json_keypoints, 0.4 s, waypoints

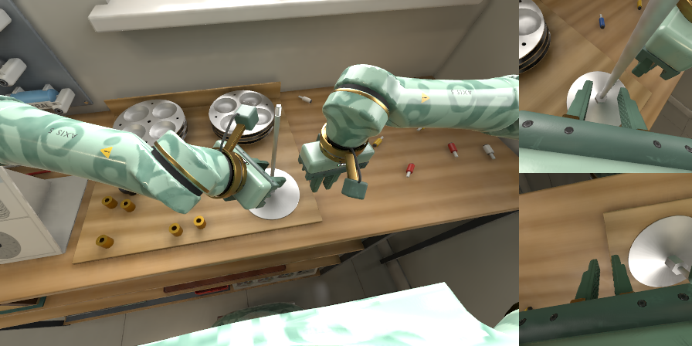R 379 -178 53, 0 -1 -100, -7 100 -1, 19. L 396 -71 94, 36 -61 -71, -86 -51 0, 38. Base. Camera 179 -12 438, 54 -9 -84, -17 -99 0
{"right": {"points": [378.5, -177.1, 172.5, 380.2, -197.3, 52.6, 377.4, -158.4, 52.4]}, "left": {"points": [353.5, 1.7, 179.8, 371.2, -85.7, 94.3, 421.4, -56.3, 94.4]}, "base": [0.0, 0.0, 0.000]}

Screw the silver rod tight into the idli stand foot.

{"right": {"points": [378.2, -177.3, 232.5, 380.1, -197.4, 112.6, 377.3, -158.4, 112.4]}, "left": {"points": [354.5, 1.3, 146.7, 356.6, -89.2, 56.4, 432.8, -44.6, 56.6]}}
